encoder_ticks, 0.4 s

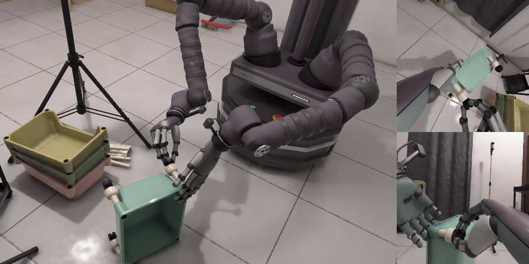R joints 20 61 23 103 -21 -53 2, 757 -96 319, 59 54 -60, 79 -23 57, 16, tips 15 26 139, 23 56 140, 7 57 140, -9 37 57, -23 36 52. L joints 22 80 54 60 112 -38 -86, 765 -68 341, 7 -87 -48, -63 -41 66, 31, tips 61 -118 83, 27 -159 110, 4 -170 117, -18 -162 111, -41 -136 96. Torso joints 5. Camera 1334 326 1024, -67 -38 -63, -57 82 11
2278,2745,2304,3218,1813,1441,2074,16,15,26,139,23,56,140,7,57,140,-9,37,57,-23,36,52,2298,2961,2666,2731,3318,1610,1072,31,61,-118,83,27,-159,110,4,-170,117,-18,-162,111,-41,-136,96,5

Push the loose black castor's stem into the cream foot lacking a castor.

2261,2752,2306,3206,1829,1449,2062,0,20,59,127,20,41,133,6,41,132,-9,37,57,-23,36,52,2294,2974,2676,2725,3332,1603,1058,29,61,-118,83,26,-155,114,4,-170,117,-19,-158,116,-41,-136,96,5
